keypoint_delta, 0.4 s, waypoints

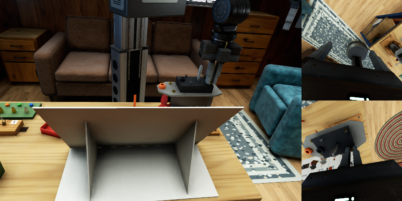R 220 268 573, 0 100 0, 100 0 4, 9. L 565 116 796, 0 100 0, -80 0 -61, 110. Base. Camera 484, 4 54 84, 100 -8 0

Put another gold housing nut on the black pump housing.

R500504500509500500491500499 L500500500 B500500500
